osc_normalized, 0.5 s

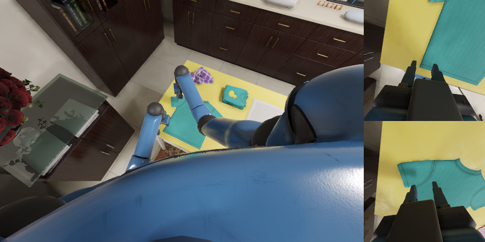R 578 -179 900, 0 0 -100, -19 -98 0, 41. L 430 -16 897, 10 -9 -99, -57 -82 2, 41. Base. Camera 87 -18 1667, 38 -13 -91, -31 -95 0

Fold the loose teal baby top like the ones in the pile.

[0.192, 0.311, -0.217, 0.004, 0.012, -0.065, 0.32, -0.111, -0.001, -0.202, -0.019, -0.073, -0.239, 0.32, 0.000, 0.000, 0.000]
